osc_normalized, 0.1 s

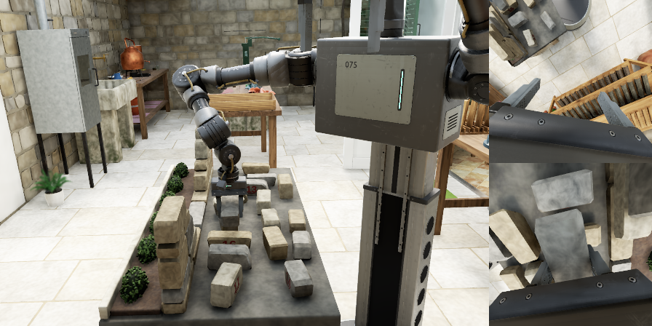R 303 -378 127, 0 1 -100, 70 -71 -1, 56. L 545 139 672, 0 0 -100, 0 100 0, 110. Base. Camera 1130 490 702, -68 -66 -32, -69 73 -3

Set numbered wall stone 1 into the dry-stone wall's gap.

[-0.002, -0.180, 0.000, 0.003, 0.000, -0.004, 0.20, 0.000, -0.002, 0.000, 0.000, 0.000, 0.000, -1.00, 0.000, 0.000, 0.000]
